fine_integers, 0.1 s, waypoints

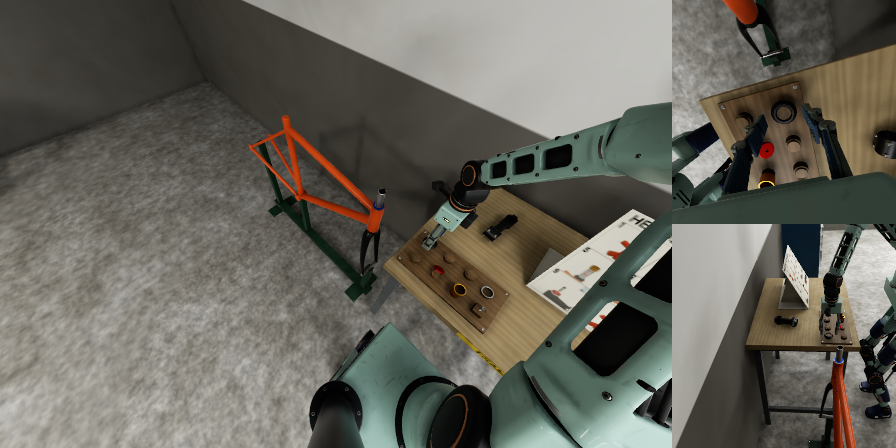R 437 221 49, -1 0 -100, 100 -1 -1, 63. Base. Camera -32 185 684, 36 39 -85, 73 -68 0
43657,22091,4880,-22286,-22041,72,6282,0,0,0

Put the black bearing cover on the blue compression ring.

43657,22091,3080,-22304,-22094,-9,6282,-21,5,-2
